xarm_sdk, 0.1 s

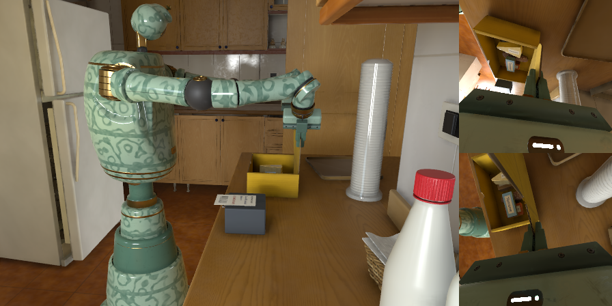R 629 -186 203, 2 47 -88, 100 -4 1, 2. L 627 132 200, 2 -47 -88, 100 4 0, 2. Base. Camera 550 -1293 451, -13 96 -25, 99 14 0
right.set_servo_cartesian([628.5, -186.4, 202.7, 179.6, -28.2, 88.2])
right.set_gripper_position(17)
left.set_servo_cartesian([627.1, 131.8, 200.2, 179.7, 28.2, 92.3])
left.set_gripper_position(17)
base.move(0.0, 0.0, 0.0)

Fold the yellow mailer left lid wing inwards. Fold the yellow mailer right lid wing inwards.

right.set_servo_cartesian([623.5, -186.0, 201.0, 179.6, -28.2, 82.2])
right.set_gripper_position(24)
left.set_servo_cartesian([623.0, 132.2, 199.5, 179.7, 28.2, 98.8])
left.set_gripper_position(23)
base.move(0.0, 0.1, 0.0)
